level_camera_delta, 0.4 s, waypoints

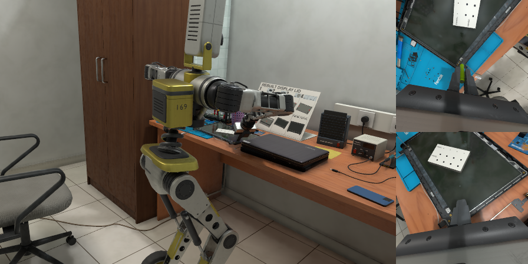R 241 548 1727, -20 77 61, 95 1 30, 0. L 40 452 1898, -2 100 2, -39 1 -92, 10. Base. Camera 1320, 1 29 96, 100 -4 0

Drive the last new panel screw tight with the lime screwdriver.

R500502500499500500500 L501502500497613502490 B500500500
